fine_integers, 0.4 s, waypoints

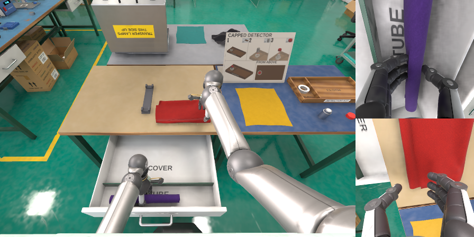R 682 -143 868, 9 1 -100, 100 -1 9, 55, tips 0 -38 145, 23 36 147, 0 35 147, -23 36 147. L 321 157 671, -33 0 -94, -94 0 33, 27, tips 0 23 145, 23 -21 147, 0 -21 147, -23 -21 147. Base. Head 0 52. Camera 130 0 1524, 62 0 -79, 0 -100 0
68205,-14292,86774,21864,21751,1109,5538,0,-3775,14514,2303,3557,14656,0,3533,14692,-2303,3551,14658,32053,15729,67077,20336,-20422,-3398,2664,0,2333,14523,2303,-2140,14678,0,-2100,14695,-2303,-2058,14672,0,0,0,-24,9007

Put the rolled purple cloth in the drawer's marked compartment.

68220,-14290,86768,21865,21751,1109,5566,0,-3834,14536,2303,3580,14655,0,3553,14689,-2303,3563,14657,32357,15839,66047,20647,-20707,-3026,1199,0,460,13839,2303,-1231,14462,0,-975,14331,-2303,-1071,14413,-5,12,4,-30,9006
